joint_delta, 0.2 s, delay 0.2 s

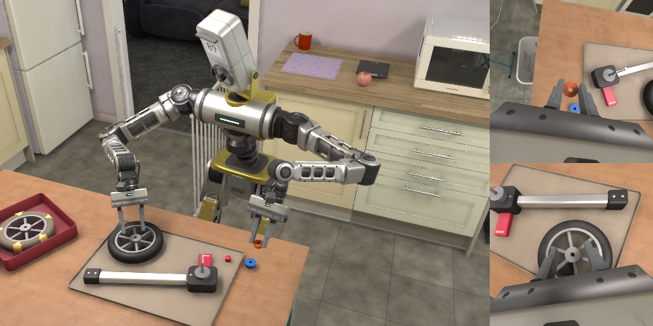R joints 58 41 -54 102 -119 70 11, 544 -119 79, 47 39 -79, 65 -76 0, 49. L joints 86 68 -75 117 -113 75 48, 504 289 168, 59 -2 -80, -3 -100 0, 28. Torso joints 401. Base. Camera 1440 645 1118, -76 -33 -56, -42 91 4

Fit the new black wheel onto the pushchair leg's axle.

R492502498502495494501500 L500500500500500500500490 B500500500
